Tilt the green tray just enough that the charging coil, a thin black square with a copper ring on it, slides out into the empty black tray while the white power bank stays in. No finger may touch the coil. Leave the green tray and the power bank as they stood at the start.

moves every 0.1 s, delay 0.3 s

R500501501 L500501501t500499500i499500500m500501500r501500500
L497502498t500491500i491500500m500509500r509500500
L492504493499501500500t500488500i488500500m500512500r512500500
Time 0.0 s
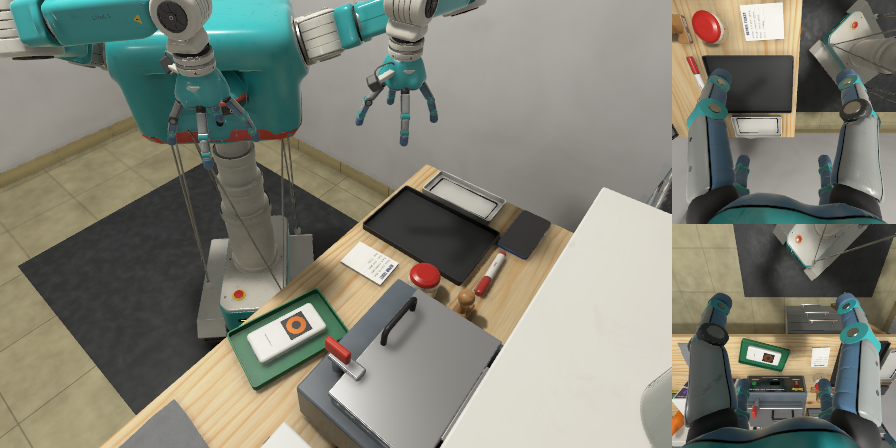C546 R447605404501600500600499508126t500427623i572500623m500572623r428500623e376564418 L529608427501600500400501492126t500573623i573500623m500427623r427500623e564569489

L485508486498502500500t500489500i489500500m500511500r511500500
L479511479497503500500t500491500i489500500m500511500r511500500
L476513475497503500500t500494500i489500500m500511500r511500500
L475513475497503500500t500495500i489500500m500511500r511500500
L474513475497504500500t500495500i489500500m500511500r511500500
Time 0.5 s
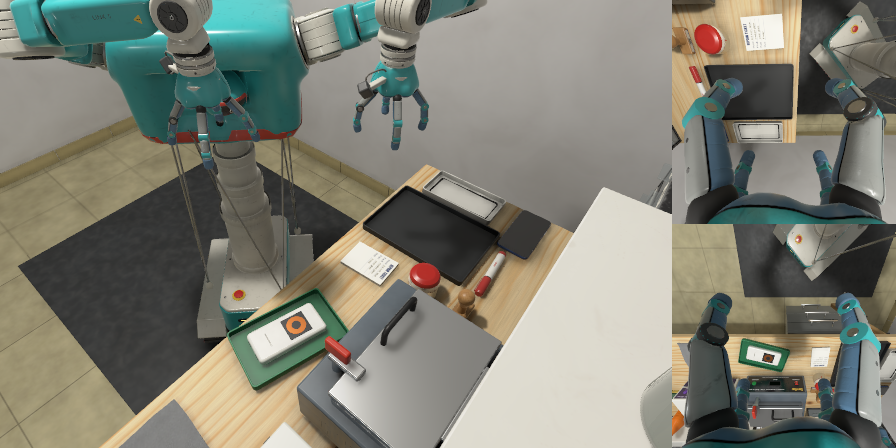C546 R447605404501600500600499508126t500427623i572500623m500572623r428500623e376564418 L524611422501600498400500494108t500561623i561500623m500439623r439500623e563568485

L474514475497504500500t500494500i489500500m500511500r511500500
L475514474497503500500t500493500i489500500m500511500r511500500
L475514475497503500500t500492500i488500500m500512500r512500500e485498473
L475514475496504500500t500491500i488500500m500512500r512500500
L475514475496504500500t500491500i488500500m500512500r512500500
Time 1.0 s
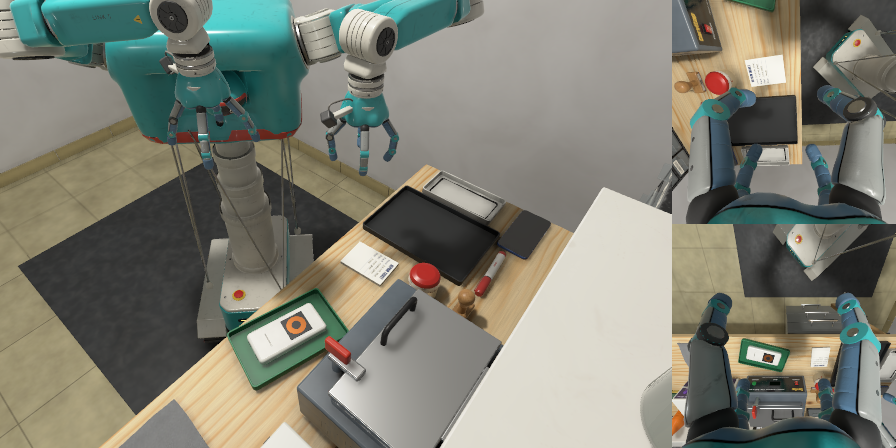C546 R447605404501600500600499508126t500427623i572500623m500572623r428500623e376564418 L510618407500600493400501501083t500552624i545500624m500455624r455500624e558567468

L475516475497504500500t500489500i487500500m500513500r513500500
L475516475497503500500t500488500i487500500m500513500r513500500
L475516476496503500500t500487500i488500500m500511500r512500500
L476517477496504500500t500487499i493500499m500507499r507500499
L476518477497504500500t500487499i496500499m500504499r504500499
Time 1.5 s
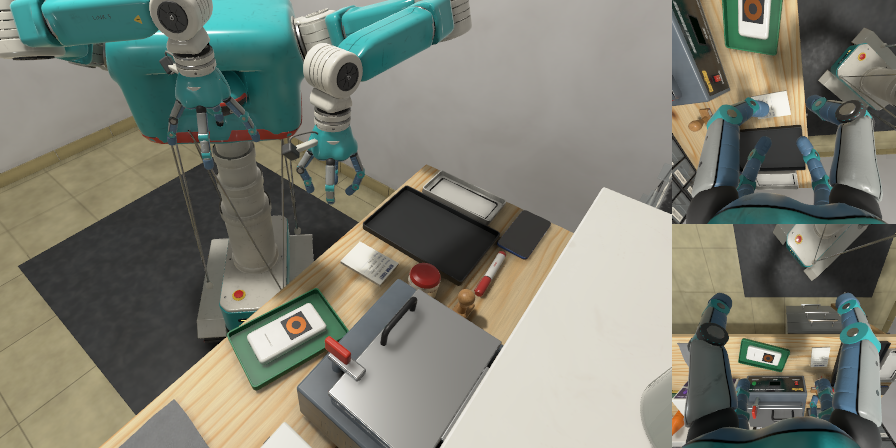C546 R447605404501600500600499508126t500427623i572500623m500572623r428500623e376564418 L496626393500599488400501508053t500538624i528500624m500472624r472500624e549568453

L477519476497503500500t500495498i491500497m500509497r509500497
L477520477496503500500t500489495i480500490m500520490r520500490
L477521478497504500500t500499500i498500499m500502499r502500499e478508482
L478523479497504500500t500491497i490500495m500510495r510500495e477510482
L479525480497503500500t500503503i511500505m500490505r489500505
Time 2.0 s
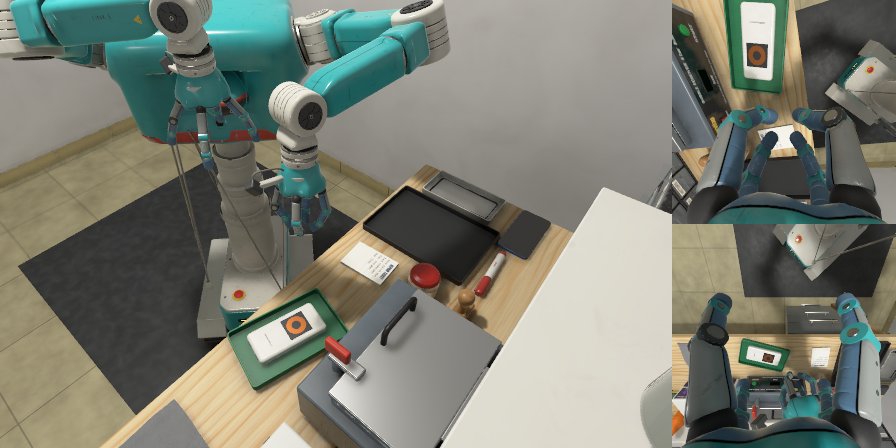C546 R447605404501600500600499508126t500427623i572500623m500572623r428500623e376564418 L483635379499598482401502514024t500521622i516500622m500483622r484500622e537573439

L483527482497503500500t500499500i499500500m500501500r501500500
L486528485497503500500t500503503i510500504m500491504r490500504
L490525491497502500500
L494518496
L498510498
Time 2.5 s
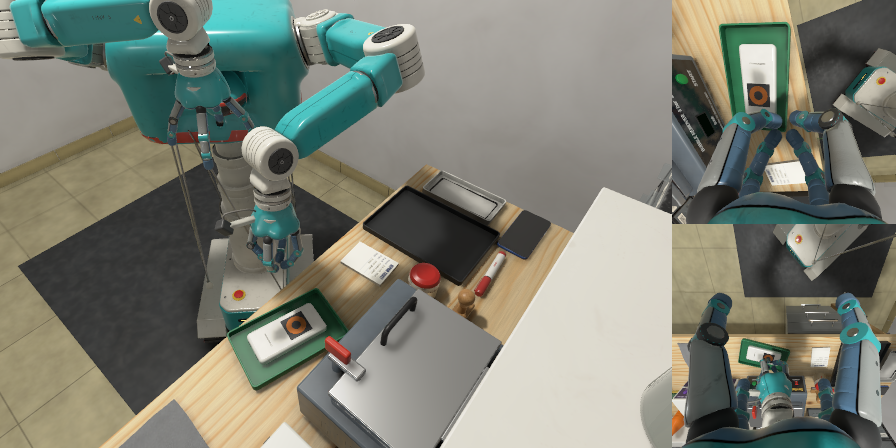C546 R447605404501600500600499508126t500427623i572500623m500572623r428500623e376564418 L472649367498597478402503521016t500517622i512500621m500488621r488500621e525580429

hold
hold
hold
hold
L499506500500501500500
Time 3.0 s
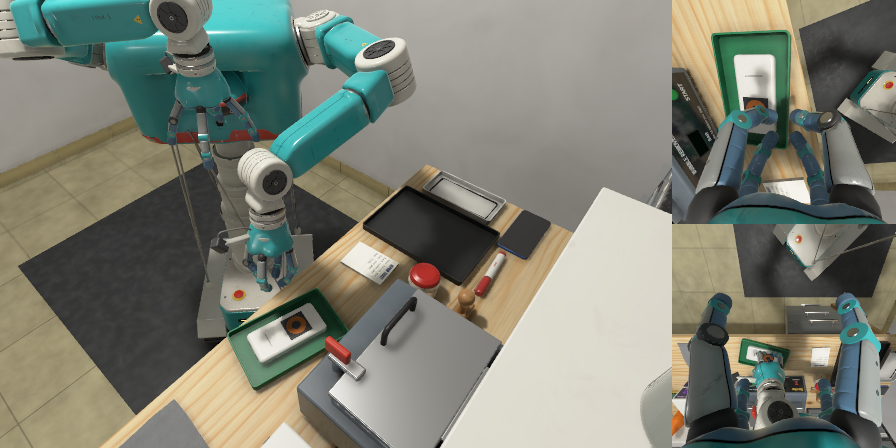C546 R447605404501600500600499508126t500427623i572500623m500572623r428500623e376564418 L470655365497597476402503522023t500518623i518500623m500482623r482500623e522585427

L499513499
L498522497
L498528496500501500500
L499529497
L501526498
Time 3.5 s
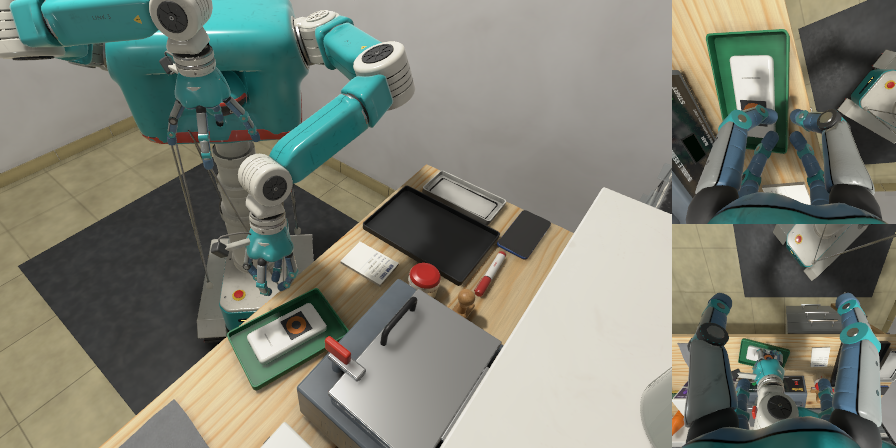C546 R447605404501600500600499508126t500427623i572500623m500572623r428500623e376564418 L469659364497597476403503523023t500518623i519500623m500482623r482500623e522587426

L501522500
L501517500
L501511500
L500507500
hold
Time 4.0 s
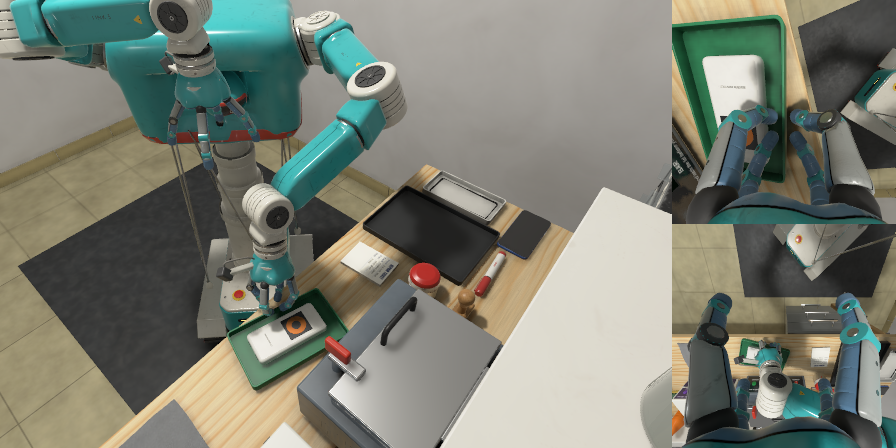C546 R447605404501600500600499508126t500427623i572500623m500572623r428500623e376564418 L469673363497597476403503524023t500518623i519500623m500482623r482500623e519595424

hold
hold
hold
Lt500495499i497500500m500504500r503500500
Li496500500r504500500
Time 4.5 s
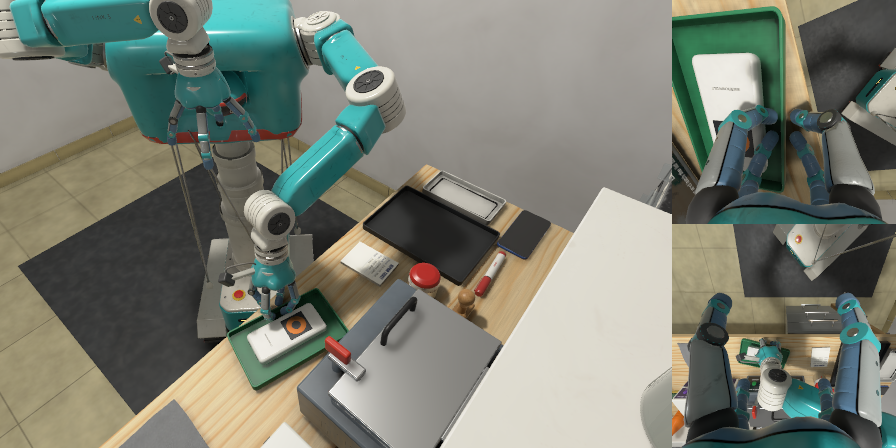C546 R447605404501600500600499508126t500427623i572500623m500572623r428500623e376564418 L469675362497597476403503524023t500518623i519500623m500482623r482500623e519598424

Lt500495500i496500500m500505500r504500500
Lt500496500i496500500m500505500r504500500
Lt500496500i496500500m500505500r504500500
Lt500495500i496500500m500505500r504500500
Lt500496500i495500500m500505500r505500500
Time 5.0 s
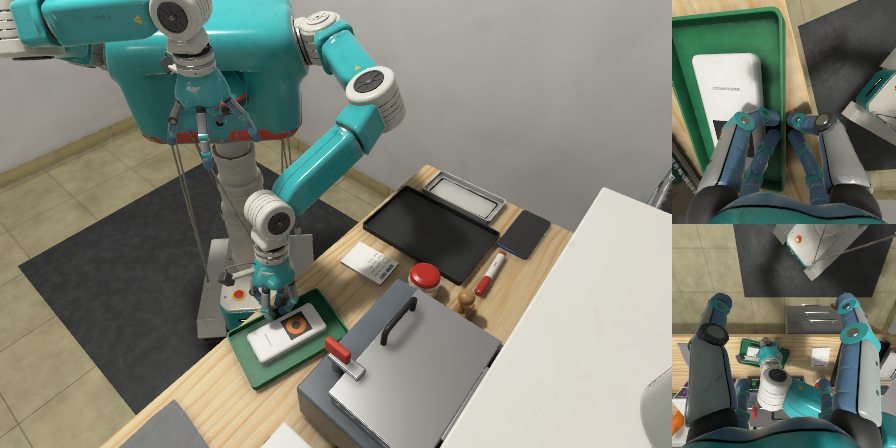C546 R447605404501600500600499508126t500427623i572500623m500572623r428500623e376564418 L469675362497597476403503524014t500513623i515500623m500486623r485500623e519598424

Lt500496500i495500500m500500499r505500500
Lt500501500i500500499r505500500
Lt500501500i500500499r505500500
Lt500494497i490500495m500510496r508500496
Lt500483490i475500485m500524485r522500484
